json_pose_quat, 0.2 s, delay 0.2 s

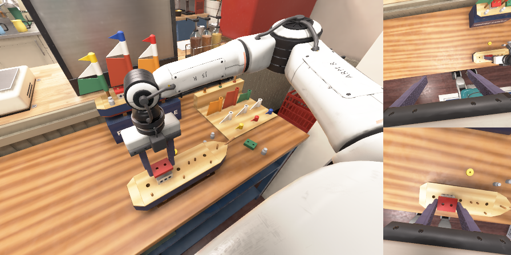R 409 -105 135, -1 0 -100, -1 -100 0, 59. L 433 270 517, 0 0 -100, 0 -100 0, 128. Base. Head -32 44. Camera 139 -44 547, 61 -38 -69, -53 -85 0
{"right": {"position": [0.409, -0.105, 0.135], "rotation": [0.001, 1.000, -0.007, -0.003], "gripper": 0.059}, "left": {"position": [0.433, 0.270, 0.517], "rotation": [0.000, 1.000, 0.001, 0.000], "gripper": 0.128}, "base": [0.000, 0.000, 0.000], "head": [-0.563, 0.768]}

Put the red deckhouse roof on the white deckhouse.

{"right": {"position": [0.409, -0.105, 0.131], "rotation": [0.002, 1.000, -0.006, 0.001], "gripper": 0.049}, "head": [-0.560, 0.766]}
